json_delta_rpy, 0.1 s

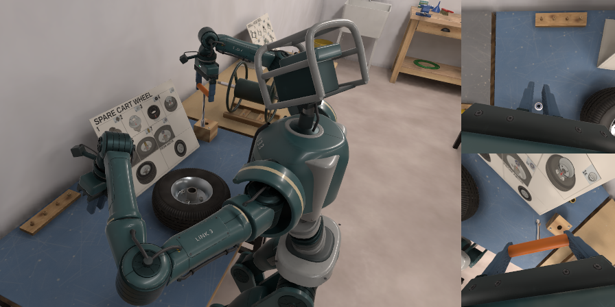R 466 -296 260, 0 -1 -100, 80 -61 1, 100. L 445 335 192, 32 9 -94, -16 -98 -14, 17. Base. Camera -83 836 844, 29 -78 -56, -91 -40 10

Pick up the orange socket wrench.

{"right": {"position": {"x": -6.6, "y": 20.3, "z": -0.3}, "rotation": {"roll": 0.1, "pitch": 0.2, "yaw": 10.8}, "grip": 0.82}}
